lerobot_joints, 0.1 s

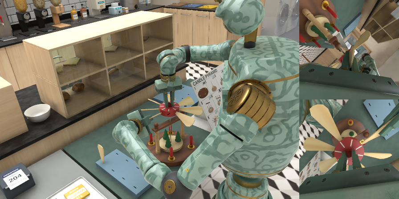R joints 81 31 -74 123 -144 131 100, 361 -97 267, 0 0 -100, 85 52 0, 17. L joints 41 26 -43 94 129 -78 77, 431 -5 239, -18 -94 -29, 45 -34 82, 2. Torso joints 372. Base. Camera 129 901 853, 27 -84 -48, -96 -27 -7
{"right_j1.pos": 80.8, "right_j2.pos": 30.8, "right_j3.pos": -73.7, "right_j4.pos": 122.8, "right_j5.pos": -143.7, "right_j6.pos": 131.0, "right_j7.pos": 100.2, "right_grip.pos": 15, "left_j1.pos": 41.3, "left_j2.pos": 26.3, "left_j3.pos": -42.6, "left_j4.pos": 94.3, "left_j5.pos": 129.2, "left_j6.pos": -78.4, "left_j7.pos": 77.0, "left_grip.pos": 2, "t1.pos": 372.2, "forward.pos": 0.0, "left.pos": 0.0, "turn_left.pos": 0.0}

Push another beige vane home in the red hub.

{"right_j1.pos": 80.9, "right_j2.pos": 30.8, "right_j3.pos": -73.7, "right_j4.pos": 122.8, "right_j5.pos": -143.7, "right_j6.pos": 131.0, "right_j7.pos": 100.2, "right_grip.pos": 0, "left_j1.pos": 40.8, "left_j2.pos": 25.7, "left_j3.pos": -43.3, "left_j4.pos": 95.8, "left_j5.pos": 127.3, "left_j6.pos": -77.0, "left_j7.pos": 77.9, "left_grip.pos": 0, "t1.pos": 372.2, "forward.pos": 0.0, "left.pos": 0.1, "turn_left.pos": 0.0}
